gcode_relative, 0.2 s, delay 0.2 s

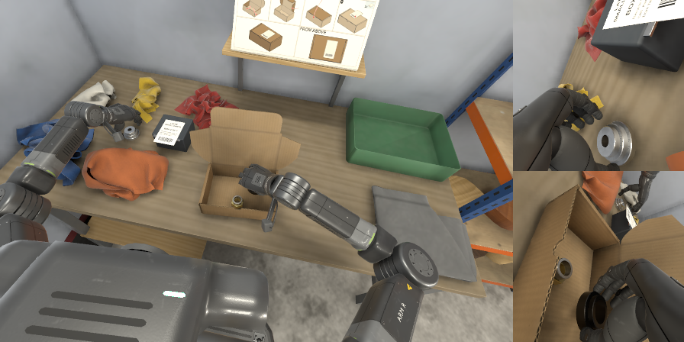R 515 -31 71, 42 -5 -91, 24 97 6, 46, tips 15 17 125, 21 79 125, 4 77 125, -12 72 122, -28 74 109. L 677 499 40, 18 29 -94, -91 41 -5, 62, tips 15 -8 124, 21 -85 126, 4 -87 125, -12 -88 122, -28 -90 109. Base. Camera 133 -66 734, 55 6 -83, 19 -98 6

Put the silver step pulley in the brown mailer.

T1 G91 G1 X0.0 Y0.0 Z-12.3 A0.0 B0.0 C0.0 S31.2
T2 G91 G1 X-0.7 Y-0.1 Z-1.1 A0.0 B0.0 C0.0 S41.2
T2 M100 (thumb) -0.3 5.2 0.0
T2 M100 (index) 0.0 -4.6 -1.0
T2 M100 (middle) 0.0 -5.4 0.0
T2 M100 (ring) 0.0 0.9 0.0
T2 M100 (little) 0.0 -0.6 -0.4
